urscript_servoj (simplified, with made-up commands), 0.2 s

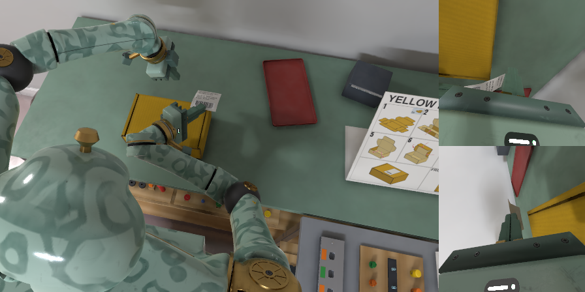R joints 49 -4 -72 88 22 -151 45, 528 -31 136, 80 -54 -27, -32 1 -95, 0. L joints 108 17 -116 70 128 -64 -24, 622 68 143, 17 -26 -95, 98 7 16, 0. Torso joints 303. Base. Camera 92 -171 903, 40 8 -92, 20 -98 0
right: servoj([0.8581, -0.0677, -1.2622, 1.5345, 0.3918, -2.6331, 0.7939])
right: rq_move(255)
left: servoj([1.8924, 0.2982, -2.0215, 1.2152, 2.2332, -1.1145, -0.4172])
left: rq_move(255)
set_torso([0.303])
set_base([0.000, 0.000, 0.0000])

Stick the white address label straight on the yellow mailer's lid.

right: servoj([0.8562, -0.0713, -1.2623, 1.5348, 0.3901, -2.6382, 0.7946])
left: servoj([1.8959, 0.3055, -2.0227, 1.2270, 2.2296, -1.1104, -0.4144])
set_base([-0.010, 0.014, -0.0001])
